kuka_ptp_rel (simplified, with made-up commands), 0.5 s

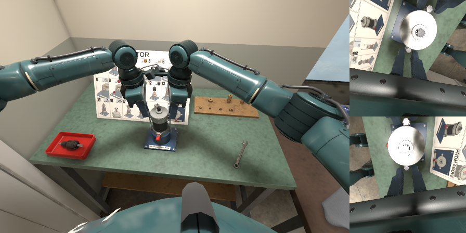R joints 75 2 -73 65 76 -92 -41, 509 59 1003, -4 15 -99, 98 20 -1, 19. L joints 82 39 -86 92 88 -82 -27, 506 154 1003, 3 -15 -99, -98 -20 0, 15. Torso joints 469. Base. Head 6 46. Camera 110 9 1398, 69 7 -72, 11 -99 0

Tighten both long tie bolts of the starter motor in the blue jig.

R: PTP_REL {A1 -0.70, A2 1.99, A3 -0.32, A4 5.53, A5 -2.55, A6 1.38, A7 23.51}
R: GRIP(0.0)
L: PTP_REL {A1 0.01, A2 -1.75, A3 0.50, A4 -4.16, A5 2.67, A6 -2.28, A7 -22.84}
L: GRIP(5.0)
